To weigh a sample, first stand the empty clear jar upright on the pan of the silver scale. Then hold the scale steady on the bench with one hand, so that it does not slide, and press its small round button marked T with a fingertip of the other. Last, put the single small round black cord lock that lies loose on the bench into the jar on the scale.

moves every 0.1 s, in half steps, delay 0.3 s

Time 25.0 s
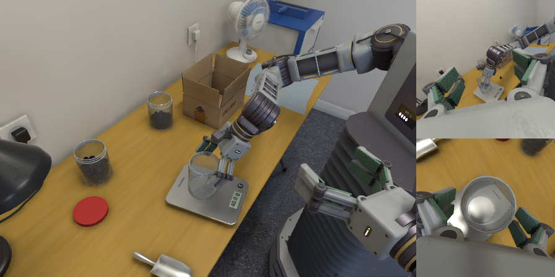C542 R510658388446583486473499596112e574635487 L556591331460512591592500540096e648657277

R582470528502464496500 L466582537478476478460e501494492
R582470528502464496460 L466580537480476478469
R579472530503464494460 L466580539478478480500
R573480531503464494460 L468580539478478480500
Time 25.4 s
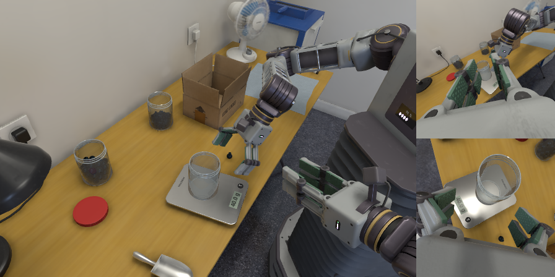C542 R528651394454585473448498585112e580630503 L548610340449533580583494556012e651656274

R548506519502464496460 L468582537478476478500e467498513
R518530504502466496460 L466582537478476478500
R495548485502468496460 L466582537480476480500
R485550472502470496460 L466580535480478480500
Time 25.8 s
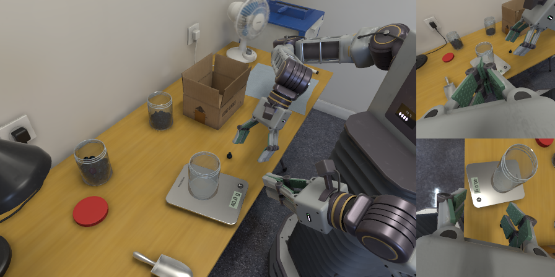C542 R542649399464586464427498569063e587625514 L540628348444553564571491569000e647655274

R482548464502472496469 L468578535480478480500
R480546462502474498500 L469574533480478480500
R480544464500474498500 L471572529480480480500
R483540466500476498500 L471570527482480482500e451504549
